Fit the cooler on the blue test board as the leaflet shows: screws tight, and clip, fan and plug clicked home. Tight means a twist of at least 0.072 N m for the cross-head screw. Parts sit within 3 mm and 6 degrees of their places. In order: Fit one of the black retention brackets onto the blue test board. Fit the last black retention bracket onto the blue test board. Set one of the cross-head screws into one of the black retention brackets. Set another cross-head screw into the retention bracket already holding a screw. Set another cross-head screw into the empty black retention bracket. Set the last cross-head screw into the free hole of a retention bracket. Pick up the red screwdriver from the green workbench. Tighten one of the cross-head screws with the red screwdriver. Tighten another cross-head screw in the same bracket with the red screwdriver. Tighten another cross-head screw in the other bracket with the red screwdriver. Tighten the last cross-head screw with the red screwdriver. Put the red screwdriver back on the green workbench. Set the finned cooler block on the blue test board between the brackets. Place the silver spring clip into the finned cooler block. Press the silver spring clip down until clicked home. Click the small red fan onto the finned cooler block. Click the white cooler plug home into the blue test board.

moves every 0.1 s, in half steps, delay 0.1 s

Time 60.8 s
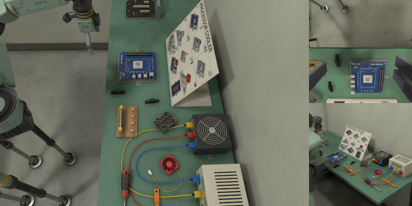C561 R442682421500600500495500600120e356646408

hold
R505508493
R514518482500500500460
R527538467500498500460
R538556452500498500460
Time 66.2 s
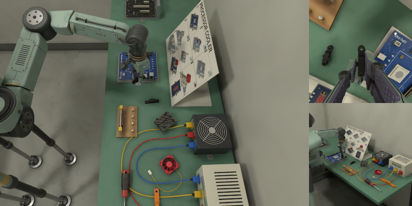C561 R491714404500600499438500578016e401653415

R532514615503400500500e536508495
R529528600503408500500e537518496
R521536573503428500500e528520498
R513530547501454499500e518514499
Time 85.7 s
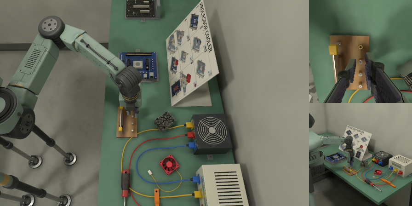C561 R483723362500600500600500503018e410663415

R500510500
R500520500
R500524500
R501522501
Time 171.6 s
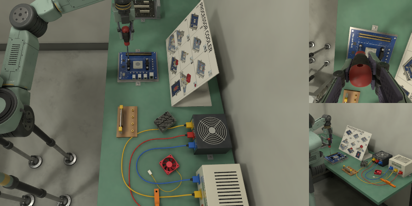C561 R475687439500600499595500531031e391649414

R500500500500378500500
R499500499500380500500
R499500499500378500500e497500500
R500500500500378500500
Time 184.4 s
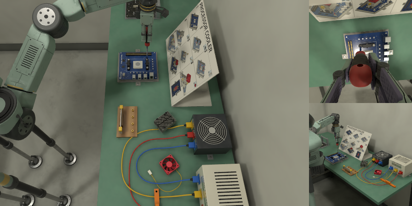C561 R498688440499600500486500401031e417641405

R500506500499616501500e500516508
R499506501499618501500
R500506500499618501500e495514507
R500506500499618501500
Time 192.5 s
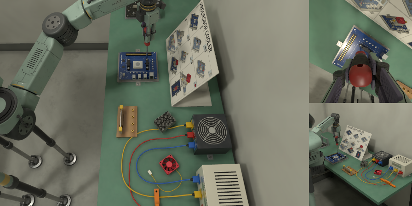C561 R498688441499600499560500420030e419655410

R500498500500384500500e496490498
R500500500500380500500
R500500500500378500500
R499498501500378500500e494494500
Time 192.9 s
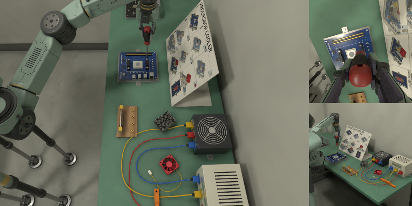C561 R498687440500600499599500489030e418653409

R500500500500378500500
R499498499500380500500e494488500
R499500499500380500500
R500500500500380500500e493490498
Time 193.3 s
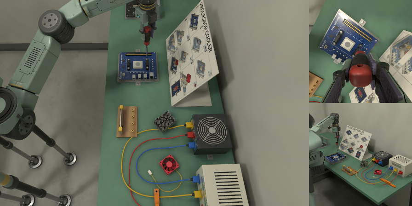C561 R498687440501600499573500568030e417652409

R500502500500376500500
R500500500500378500500e497488497
R500498500500380500500
R500498500500378500500e499486496
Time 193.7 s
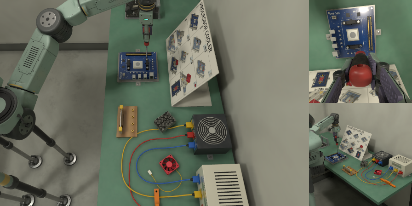C561 R498688440501600500494500600030e416650409

R501500499500380500500
R500500500500378500500e499486496
R500498500500376500500
R500498500500376500500e502486493
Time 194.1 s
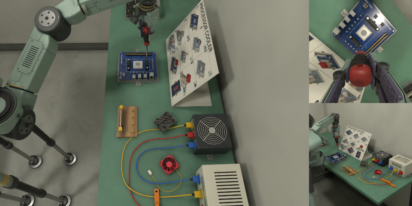C561 R498688440501600501420500561030e415647408

R500500500500378500500
R500500500500378500500e502488493
R500498500500376500500
R500498500500386500500e503486492
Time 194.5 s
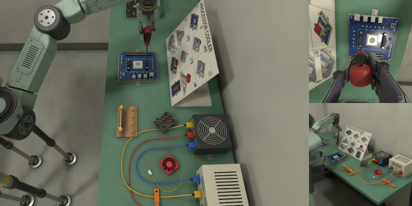C561 R498688440499600501403500477030e416645407

R500500500500428500500
R499500501500470500500
hold
hold
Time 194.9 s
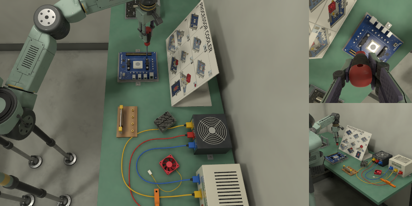C561 R498687440499600501421500438030e416643406

R500508500
R500514500500508500500
R500512500500548500500
R500504500500592500500e495510507
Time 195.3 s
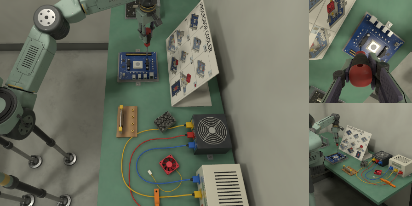C561 R498689441499600501418500443031e416644407

R500504500500616500500
R500504500500620500500e495512507
R500504500500622500500
R500504500500626500500e500512506
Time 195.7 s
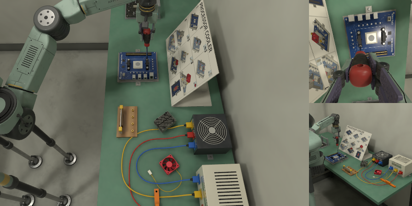C561 R498689440501600501402500519030e415646408

R500504500500624500500
R500504500500624500500e500512506
R500504500499624501500
R500504500499624501500e503512503
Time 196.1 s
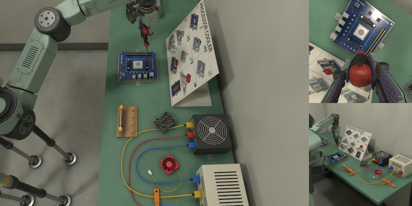C561 R498689440501600501451500587030e415649409

R500504500500624500500
R500504500500624500500e500510503
R500504500499624501500
R500504500499622501500e506510500
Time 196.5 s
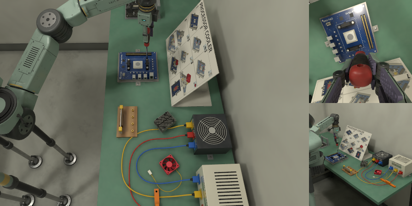C561 R498689441501600500536500593030e415651410

R500504500500622500500
R500504500500622500500e504508502
R500504500500624500500
R500504500500624500500e506506500
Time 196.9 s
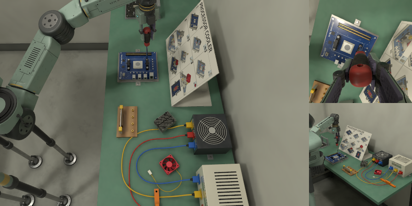C561 R498689441501600499594500533030e416653410

R500504500500624500500
R500504500500624500500e506506500
R500504500500624500500
R500502500499616501500e504504499
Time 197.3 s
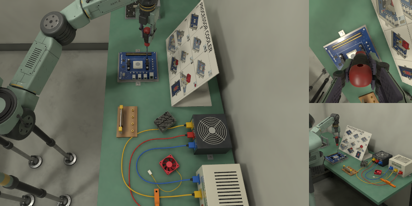C561 R498689441500600499586500449030e417654410

R500496500499574501500
R500488500500522500500
R499488499500458500500
R501492499500408500500e502490496
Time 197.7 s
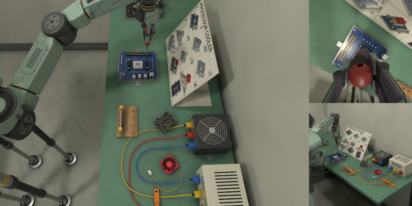C561 R498688441499600499560500420030e418654410

R500498500500382500500e499490499
R500498500501380501500
R500500500500378500500e494494500
R500500500500378500500
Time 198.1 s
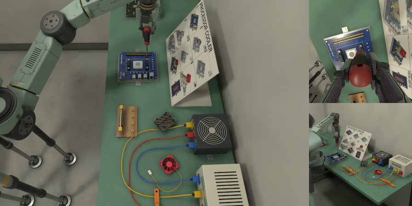C561 R498687440500600499599500490030e418653409

R499500501500380500500
R500498500500376500500e494494500
R500500500500380500500
R499498499500378500500e493488498
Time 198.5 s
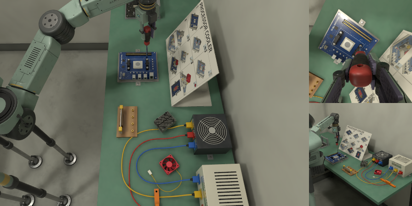C561 R498687441501600499573500569030e417652410

R500500500500378500500
R500500500500380500500e494488497
R501500499500378500500
R500498500500380500500e496486496
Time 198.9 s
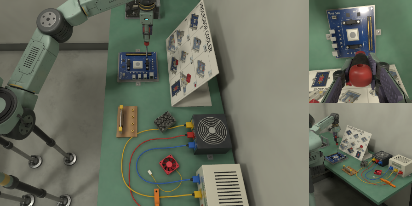C561 R498688440501600500494500600030e416650409

R500500500500380500500
R500500500500376500500e500486494
R500500500500376500500
R500498500500380500500e499486493
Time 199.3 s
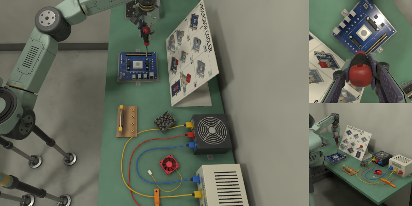C561 R498688441500600501420500560030e416647408

R500500500500378500500
R500500500500378500500
R500498500500380500500e502488493
R500500500500388500500
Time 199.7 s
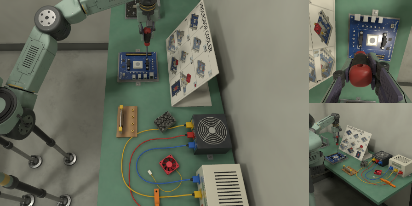C561 R498688440499600501402500478030e416646407

R500506500500424500500
R500516500500480500500
R500512500500544500500e491504502
R499504499500592500500e494506505
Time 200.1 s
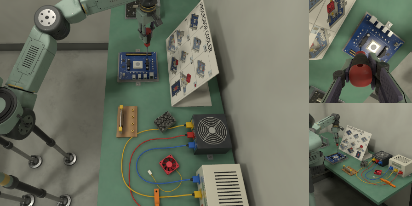C561 R498689440499600501418500442031e416645407

R500504500500618500500
R500504500500622500500e500514508
R500504500499624501500
R500504500500624500500e497512506
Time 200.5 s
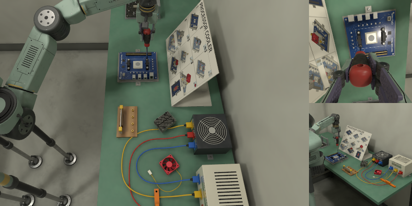C561 R498689440500600501402500520031e415646408

R500504500500622500500
R499504501500622500500e498512507
R500504500499620501500
R500504500499624501500e500512503
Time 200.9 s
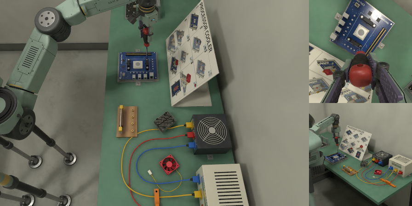C561 R498689440501600501452500588030e415649409

R500504500500622500500
R499504501497622500500e503510503
R500504503497624500500
R500504500500622500500
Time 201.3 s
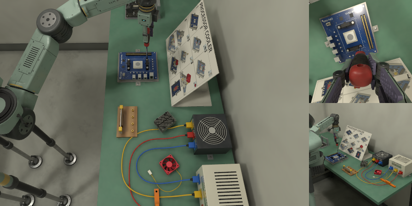C561 R498689441501600499537500593030e415651410

R501504499500620500500e506508500
R501504499500622500500
R500504500499622501500
R500504500500622500500e507508502
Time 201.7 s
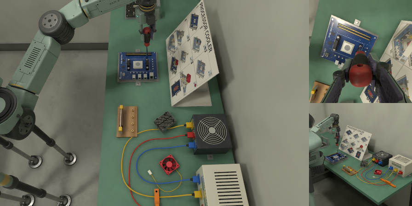C561 R498689441501600499594500533030e416653410

R500504500499624501500
R500504500499622501500e503504497
R500504500499620501500
R500504500500612500500
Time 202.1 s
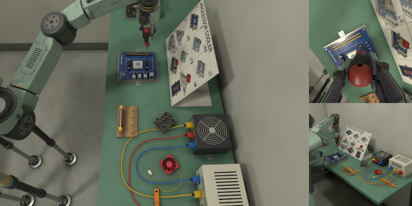C561 R498689441499600499586500449030e418654410

R500504500500574500500e499502501
R500504500500530500500
hold
hold
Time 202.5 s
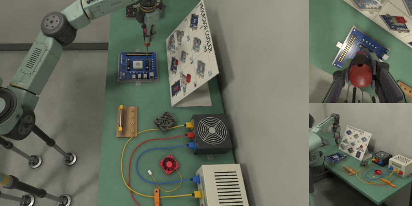C561 R498689440499600500556500417030e418654410

R500496500499500501500
R500488500499492501500
R500486500500452500500
R499492499500408500500e499494499
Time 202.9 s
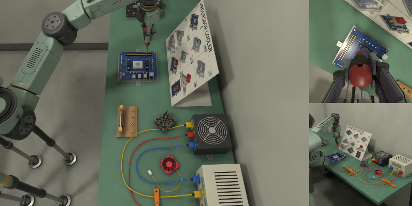C561 R498688441499600499560500420030e419654410

R500498500500382500500e493494498
R499500501500380500500
R500500500500380500500e492494500
R500500500500380500500
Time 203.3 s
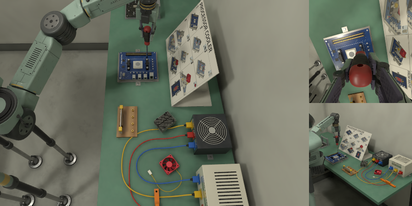C561 R498688441500600499599500489030e418653409

R500500500500380500500
R500500500500378500500e494492500
R500500500500380500500
R500498500500380500500e496488498
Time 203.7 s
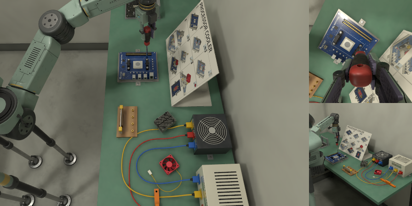C561 R498688441501600499573500569030e417652410

R500500500500378500500
R500500500500376500500e494488497
R499498499500376500500
R499498499500378500500e499486496
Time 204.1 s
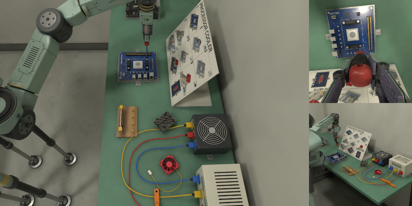C561 R498688441501600500494500600030e416650409

R500500500500380500500
R500500500500380500500e502488496
R500498500500376500500
R500498500500378500500e499486493
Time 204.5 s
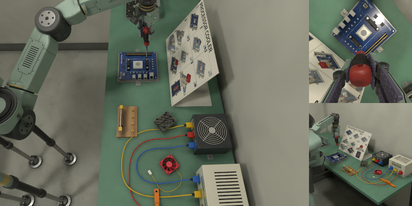C561 R498688441500600501420500560030e415648408

R500500500500380500500
R500500500500380500500e502486493
R501500499500378500500
R500500500500386500500
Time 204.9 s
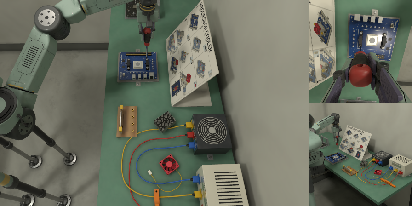C561 R498688440499600501403500478030e416645407

R500508500500426500500
R499514501500478500500e496498501
R499512501500544500500e494502503
R500504500500592500500e496508504
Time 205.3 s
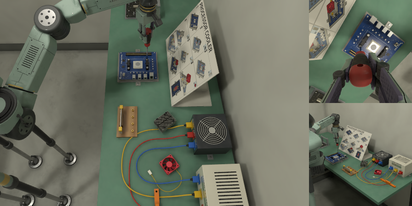C561 R498689440499600501418500443031e416645407

R500504500500616500500
R500504500500624500500e497514508
R500504500500624500500
R500504500500624500500e497512506
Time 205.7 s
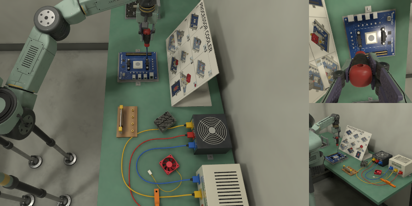C561 R498689440500600501402500520030e415647408

R500504500500622500500
R500504500500622500500e500512506
R500504500500622500500
R500504500499622501500e503512503
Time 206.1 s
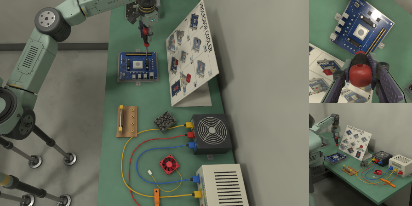C561 R498689440501600501452500588030e415649409

R500504500499622501500
R500504500499624501500e504510502
R500504500499622501500
R500504500499624501500e503510500
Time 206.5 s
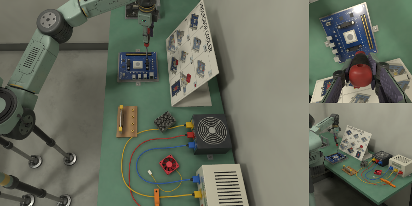C561 R498689440501600500536500593030e415651410

R500504500499624501500
R500504500499622501500e506508500
R500504500500624500500
R500504500500622500500e507508502
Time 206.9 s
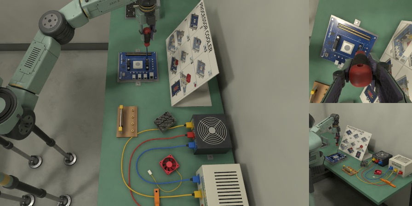C561 R498689441501600499594500533030e416653410

R500504500499624501500
R500504500499624501500e506502497
R500504500500624500500
R500502500500616500500
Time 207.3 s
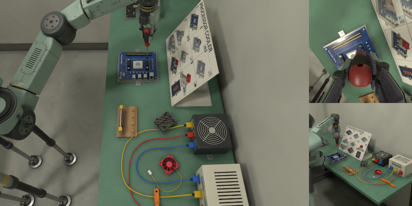C561 R498689441500600499586500449030e417654410

R500496500499574501500
R500488500499524501500
R500486500500460500500e502488496
R500492500500414500500e496486496
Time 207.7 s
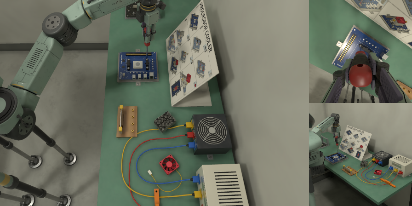C561 R498688441499600499560500420030e418655410

R500498500500392500500
R500500500500388500500
R500500500500388500500e496496501
R500500500500388500500
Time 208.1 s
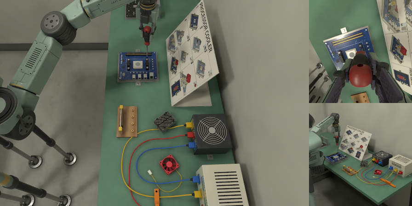C561 R498688440500600499598500483030e418653410

R500500500500388500500
R500500500500390500500e494492500
R500500500500390500500
R497498500500388500500e493486498
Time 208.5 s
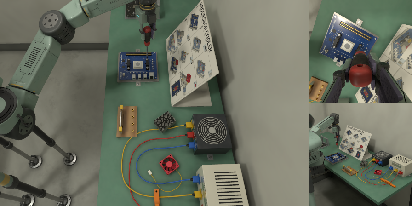C561 R498688441501600499581500558030e417652410

R499498499500388500500
R500498500500388500500
R501500499500388500500e499492499
R500500500500390500500
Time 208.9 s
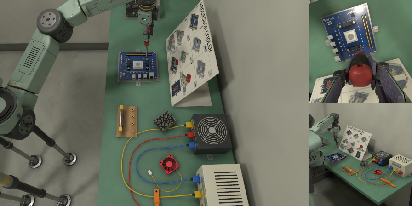C561 R498688440501600500513500599030e416651409

R500498500500390500500e499488496
R500500500500396500500
R500508500500430500500
R500516500500476500500
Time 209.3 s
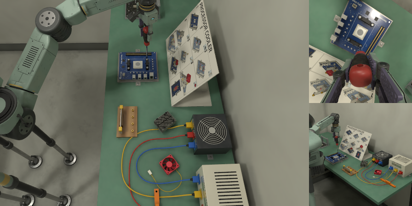C561 R498688440501600501442500582030e415649409

R499514501500512500500
R500504500499528499500
R500504500500522500500e497498500
hold
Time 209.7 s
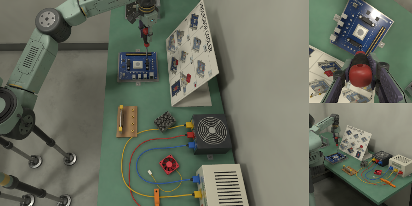C561 R498689440501600501448500586030e415650410

hold
hold
R500504500499524501500
R500504500499546501500
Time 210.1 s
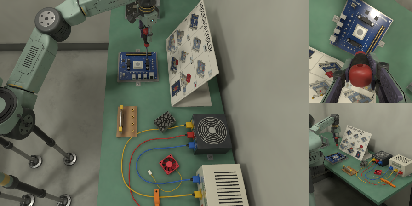C561 R498689440501600501451500587030e415649409

R500504500500558500500
R499504501499558499500e497502503
R499504501497558500500
R500504500499558501500
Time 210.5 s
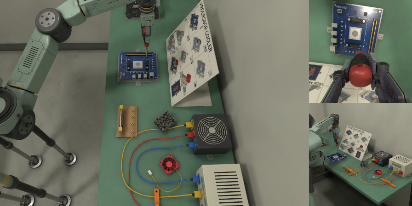C561 R498689441502600500488500599030e415650410

R501504499500558500500
R500504500500560500500
R500504500499560501500
R500504500499560501500e501502499
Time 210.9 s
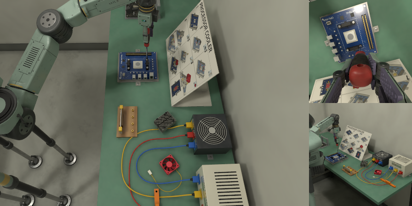C561 R498689440501600500528500596030e415652410

R500504500499558501500
R500504500500558500500
R500504500499558501500
R500504500499560501500
